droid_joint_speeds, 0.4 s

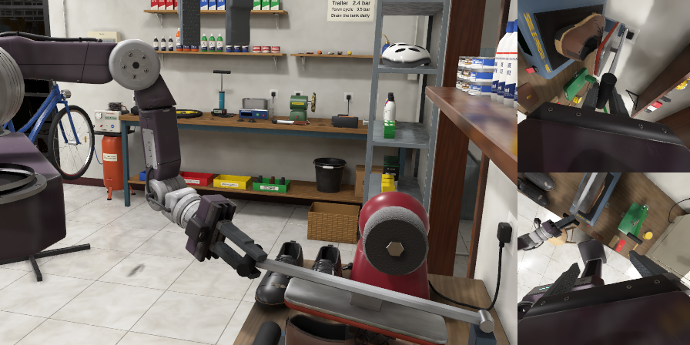R joints 17 -5 95 0 90 -17, 310 -263 601, 0 0 -100, 0 -100 0, 110. L joints -11 80 95 114 72 -76, 456 -125 239, 23 -94 -27, 22 -22 95, 23. Torso joints 924. Camera 50 -794 584, 51 83 -23, 85 -52 2

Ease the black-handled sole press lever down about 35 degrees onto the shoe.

[0.00, 0.00, 0.00, 0.00, 0.00, 0.00, 0.00, 0.04, 0.41, -0.37, 0.00, 0.19, -0.15, 1.00, 0.000]
